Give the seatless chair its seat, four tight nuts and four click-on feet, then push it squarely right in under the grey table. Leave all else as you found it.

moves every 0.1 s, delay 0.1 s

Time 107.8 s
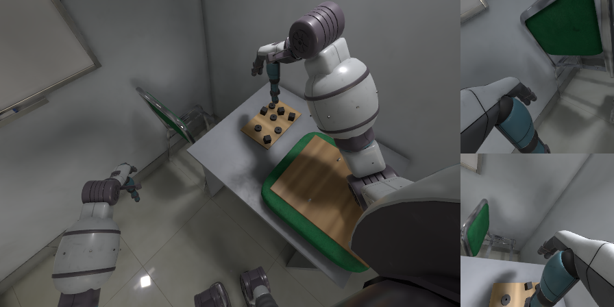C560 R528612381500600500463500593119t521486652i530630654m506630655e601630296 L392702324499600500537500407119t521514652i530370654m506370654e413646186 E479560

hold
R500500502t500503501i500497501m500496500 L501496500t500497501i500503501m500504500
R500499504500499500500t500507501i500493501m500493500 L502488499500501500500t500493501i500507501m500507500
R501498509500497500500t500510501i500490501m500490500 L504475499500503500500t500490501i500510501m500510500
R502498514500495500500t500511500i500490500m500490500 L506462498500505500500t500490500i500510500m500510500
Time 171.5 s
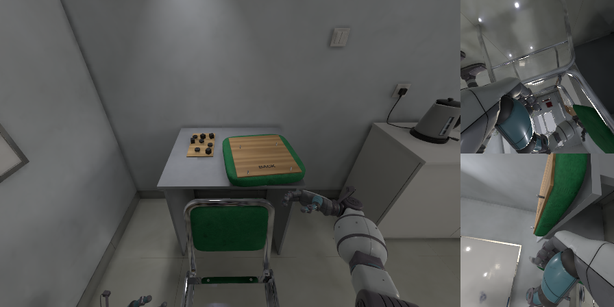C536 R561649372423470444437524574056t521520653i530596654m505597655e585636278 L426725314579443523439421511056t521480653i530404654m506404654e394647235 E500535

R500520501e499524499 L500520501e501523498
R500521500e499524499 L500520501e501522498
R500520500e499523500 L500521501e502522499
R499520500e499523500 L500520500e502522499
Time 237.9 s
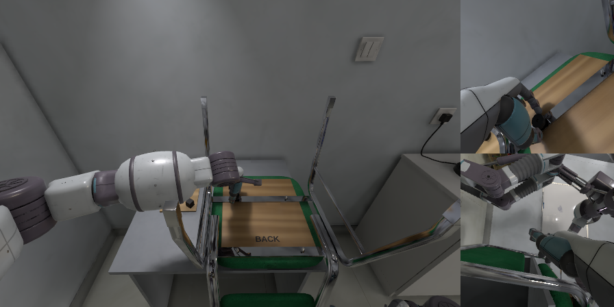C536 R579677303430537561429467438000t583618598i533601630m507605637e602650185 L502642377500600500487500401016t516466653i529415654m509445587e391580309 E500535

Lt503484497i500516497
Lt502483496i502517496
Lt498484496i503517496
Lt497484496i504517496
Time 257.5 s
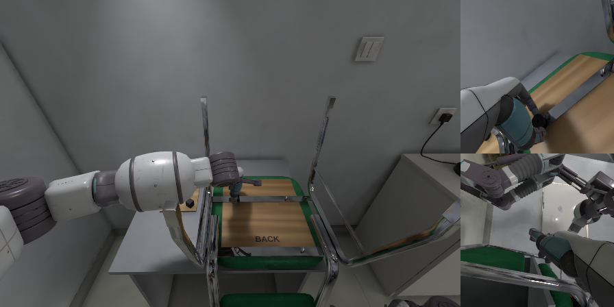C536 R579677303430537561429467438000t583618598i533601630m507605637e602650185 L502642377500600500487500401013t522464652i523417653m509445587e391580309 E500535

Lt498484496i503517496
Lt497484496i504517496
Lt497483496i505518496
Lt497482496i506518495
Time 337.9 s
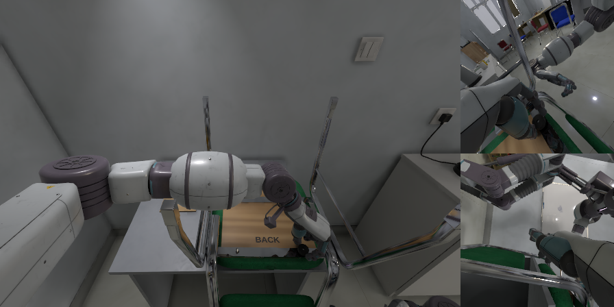C536 R579677303430537561429467438000t583618598i533601630m507605637e602650185 L553642326499600500403499526002t502457653i542425654m509445587e419575322 E500535

Lt514510500i487491500
Lt517509500i484492500
Lt513503499i488498499
Lt507494498i494507498
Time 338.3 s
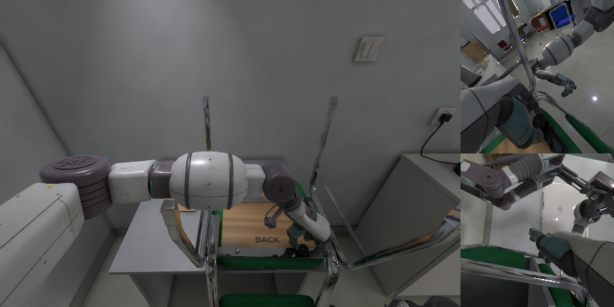C536 R579677303430537561429467438000t583618598i533601630m507605637e602650185 L553642326499600500403499526016t518467653i527416655m509445587e419575322 E500535

Lt503485497i499515497
Lt502482496i501517496
Lt499484497i503517496
Lt498483496
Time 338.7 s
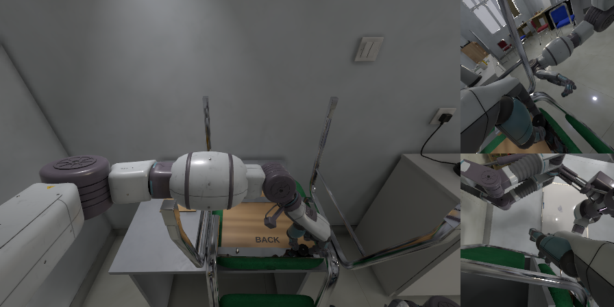C536 R579677303430537561429467438000t583618598i533601630m507605637e602650185 L553642326500600500403499526011t521464653i523419654m509445587e419575322 E500535

Lt497483496i505517495
Lt497482496i505517495
Lt497480496i505518495
Lt498479496i504519494
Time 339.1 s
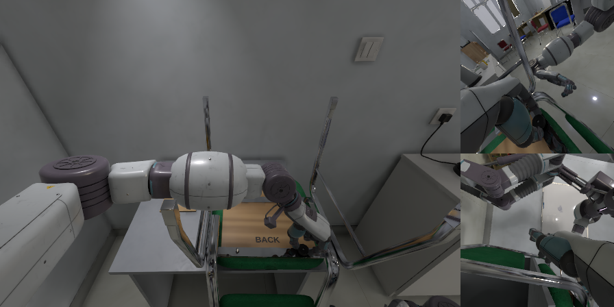C536 R579677303430537561429467438000t583618598i533601630m507605637e602650185 L553642326500600500403499526009t515462653i529420654m509445587e419575322 E500535

Lt500479497i503519495
Lt502479497i501519495
Li498519495
Lt496498499i503503499
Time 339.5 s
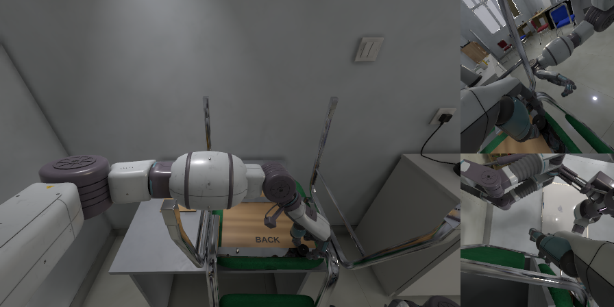C536 R579677303430537561429467438000t583618598i533601630m507605637e602650185 L553642326499600500403499526002t507457653i539425655m509445587e419575322 E500535

Lt495501500i504499500
Lt497502500
L500501500t503506500i497494500
Lt511509500i490491500
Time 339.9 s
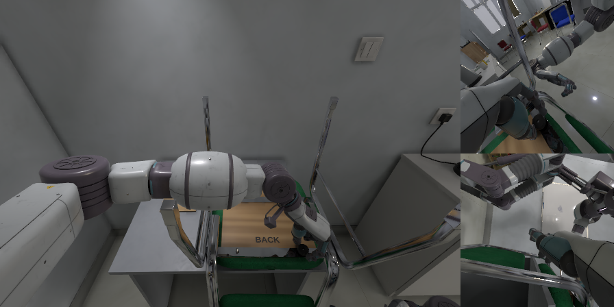C536 R579677303430537561429467438000t583618598i533601630m507605637e602650185 L553642326499600500403499526003t502458653i543425655m509445587e419575322 E500535

Lt516510500i484491500
Lt515506500i485495500
Lt509498499i491503499
Lt505488497i498512497
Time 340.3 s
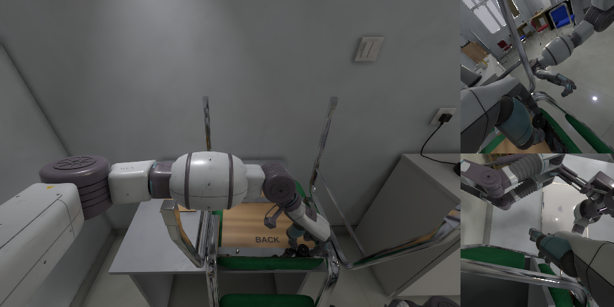C536 R579677303430537561429467438000t583618598i533601630m507605637e602650185 L553642326499600500403499526017t520467653i525415655m509445587e419575322 E500535

Lt503482496i502518496
Lt499483496i503518495
Lt498483496
Lt498483496i504518495
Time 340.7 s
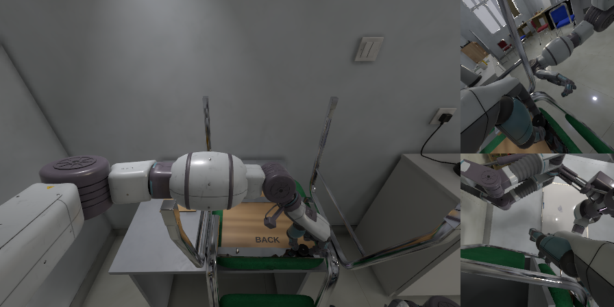C536 R579677303430537561429467438000t583618598i533601630m507605637e602650185 L553642326500600500403499526012t520464653i524419654m509445587e419575322 E500535

Lt497482496i505518495
Lt497481496i505519495
Lt497480496i504519494
Lt499479496i503520494
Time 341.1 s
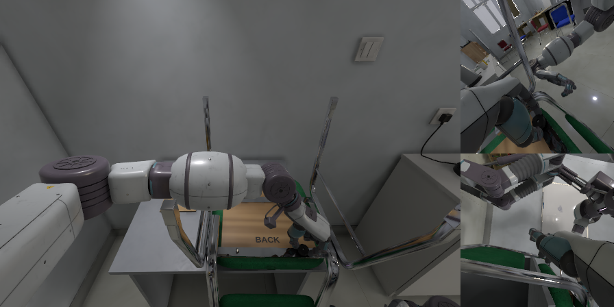C536 R579677303430537561429467438000t583618598i533601630m507605637e602650185 L553642326500600500403499526010t514463653i531420655m509445587e419575322 E500535

Lt501478497i501520495
Li499520495
Lt497496500i502504500
Lt497500500i504500499
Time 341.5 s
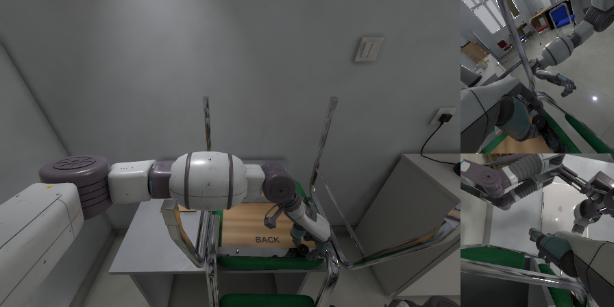C536 R579677303430537561429467438000t583618598i533601630m507605637e602650186 L553642326499600500403499526000t505456653i539426655m509445587e419575322 E500535

Lt497502500i504499499
Lt500504500i500496499
Lt507508500i492492500
Lt515510500i486491500
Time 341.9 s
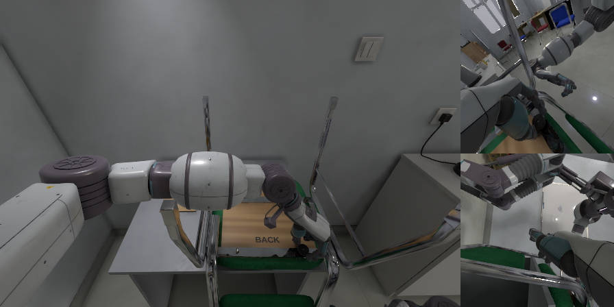C536 R579677303430537561429467438000t583618598i533601630m507605637e602650185 L553642326499600500403499526005t503459653i541423654m509445587e419575322 E500535

Lt517508500i484493500
Lt512502500i489500500
Lt506492498i495509498
Lt503484497i500516497
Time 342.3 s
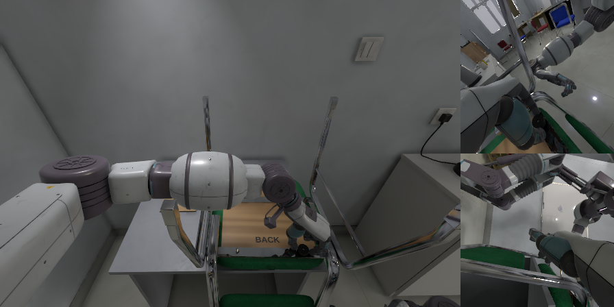C536 R579677303430537561429467438000t583618598i533601630m507605637e602650185 L553642326499600500403499526015t521467653i524416654m509445587e419575322 E500535

Lt502482496i502517496
Lt498483496i503517496
Li504517495
Lt497482495i505518495
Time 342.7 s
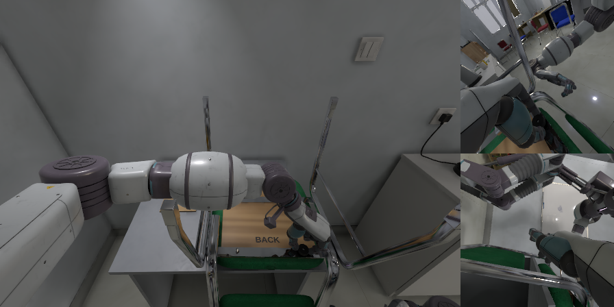C536 R579677303430537561429467438000t583618598i533601630m507605637e602650185 L553642326500600500403499526011t520464653i524419654m509445587e419575322 E500535

Lt498481496i506518495
Lt498480496i505518495
Lt500479497i504519495
Lt501479497i501519495
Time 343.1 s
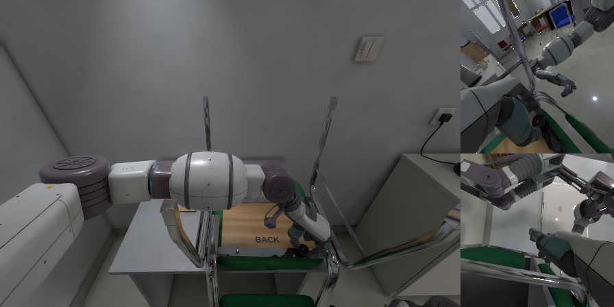C536 R579677303430537561429467438000t583618598i533601630m507605637e602650185 L553642326500600500403500526007t511461653i533422654m509445587e419575322 E500535

Li499519495
Lt505481497
Lt497499500i504501499
Lt496502500i505498499
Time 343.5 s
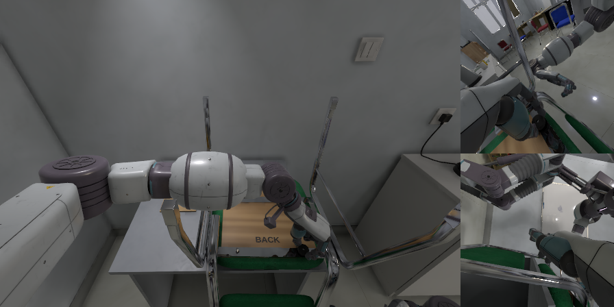C536 R579677303430537561429467438000t583618598i533601630m507605637e602650186 L553642326500600500403499526000t505456653i539427655m509445587e419575322 E500535

Lt498504500i503497500
Lt504507500i496493500
Lt512510500i488491500
Lt517509500i484492500
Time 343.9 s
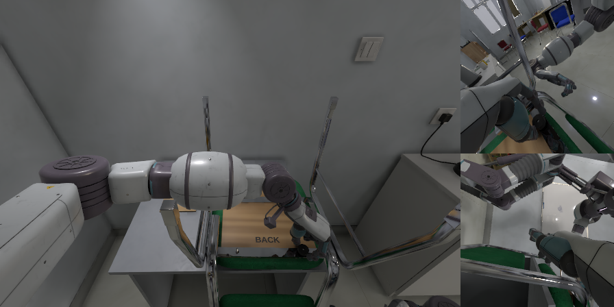C536 R579677303430537561429467438000t583618598i533601630m507605637e602650185 L553642326499600500403499526007t505461653i539421654m509445587e419575322 E500535

Lt514505500i487497500
Lt508496499i493505499
Lt504486497i499513497
Lt502482496i501517496
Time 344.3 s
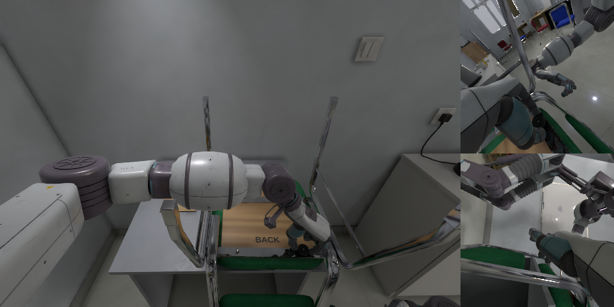C536 R579677303430537561429467438000t583618598i533601630m507605637e602650185 L553642326499600500403499526013t521465653i524418654m509445587e419575322 E500535

Lt498483496i502517496
Li503517496
Lt497483496i504517495
Lt497482496i505518495
